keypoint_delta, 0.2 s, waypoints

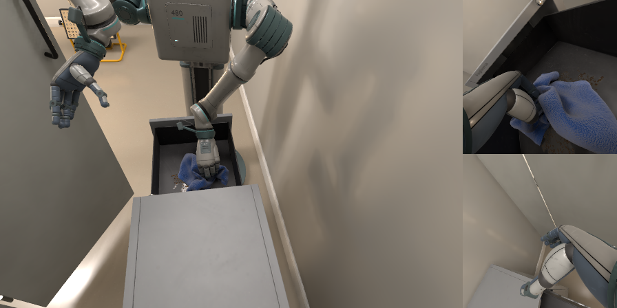R -314 390 417, 39 50 -78, -91 32 -25, 93, tips 15 -10 122, 21 103 119, 4 105 123, -13 105 119, -28 101 98. L -61 763 517, 6 100 -6, -8 6 99, 0, tips 15 -47 118, 18 -62 122, 3 -57 122, -12 -54 119, -27 -56 107. Camera 1419, 4 78 62, 100 -5 0

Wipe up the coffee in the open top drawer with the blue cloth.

R501500499499500500499500501 L481506502501500506502500497t505476486i502522492m501509496r500500500l500500500
